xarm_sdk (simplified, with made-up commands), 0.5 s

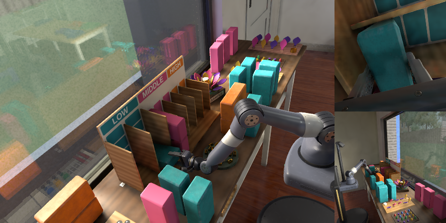R 687 308 87, 97 0 -23, 23 1 97, 54. Base. Camera 59 1001 1094, 53 -61 -60, -82 -56 -16
arm.set_servo_cartesian([686.7, 307.9, 87.2, 103.5, 0.3, 90.2])
arm.set_gripper_position(419)
base.move(0.0, 0.0, 0.0)

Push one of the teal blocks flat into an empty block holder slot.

arm.set_servo_cartesian([689.1, 307.7, 85.4, 103.2, 0.3, 90.2])
arm.set_gripper_position(850)
base.move(-0.1, 0.1, 0.0)
